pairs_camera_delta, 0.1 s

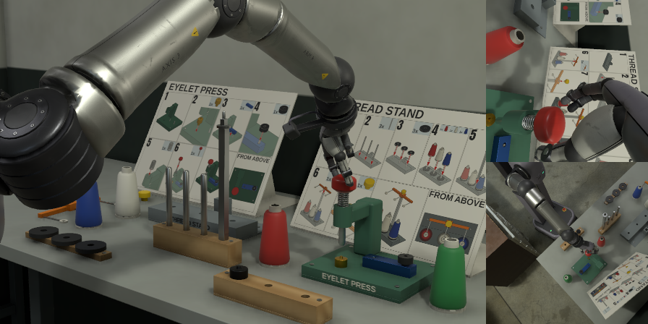R 169 22 1280, 33 92 22, -10 -20 97, 57, tips 13 4 105, 20 74 105, 5 74 105, -8 34 55. Base. Camera 461, 1 -98 -20

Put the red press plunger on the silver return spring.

position x=-10 y=-31 z=-20 rotation rx=-0.1 ry=+0.0 rz=+0.0 grip=+1 thumb thumb_x=+0 thumb_y=+0 thumb_z=+0 index index_x=+0 index_y=+1 index_z=+0 middle middle_x=+0 middle_y=+0 middle_z=+0 ring ring_x=+0 ring_y=+0 ring_z=+0 | base forward=+0 left=+0 turn_left=+0.0
